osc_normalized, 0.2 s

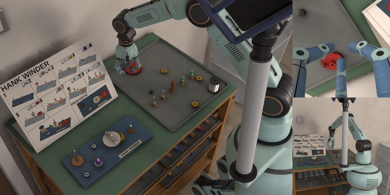R 534 183 113, -1 0 -100, 90 43 -1, 26, tips 0 -21 146, 18 11 147, -18 11 147. Base. Camera -310 821 1162, 49 -43 -76, -66 -75 0

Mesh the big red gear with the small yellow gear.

[0.207, -0.253, -0.041, 0.002, 0.000, -0.293, 0.62, 0.000, 0.000, 0.000, 0.000, 0.000, 0.000, 0.000, 0.000, 0.000, 0.000, 0.000, 0.000]
